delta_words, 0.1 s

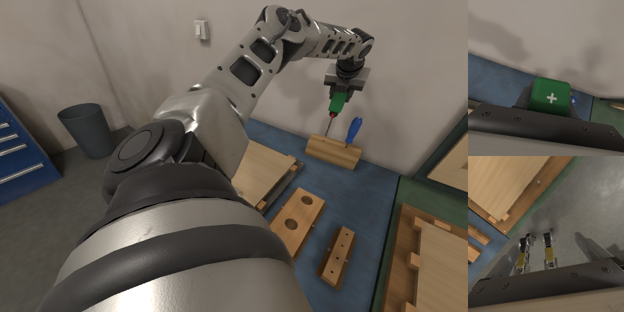R 363 256 -138, 0 100 0, 31 0 -95, 110. L 373 253 645, 31 83 47, 84 0 -55, 42. Base. Head 72 39. Camera 1305, 0 63 78, 100 0 0

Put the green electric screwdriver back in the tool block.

R right 0 L left 1 up 1 tipaway 0 close 10 E499500
